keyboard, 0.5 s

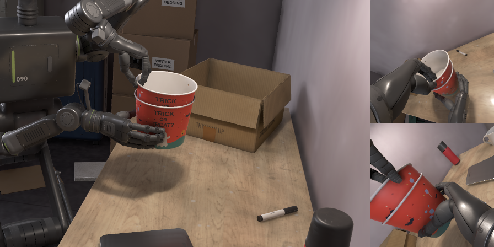R -48 538 1274, 87 4 49, 48 6 -87, 96, tips 16 -21 119, 22 113 120, 5 112 121, -11 110 121, -28 106 101. L -90 423 1262, 20 98 6, -94 21 -28, 0, tips 14 -41 123, 23 -51 125, 6 -50 125, -10 -43 56, -22 -41 51. Camera 1556, 3 39 92, 100 -9 0

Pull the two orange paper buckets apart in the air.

R> a1 f6 L> r4 thumb 1 1 1 index -1 2 -1
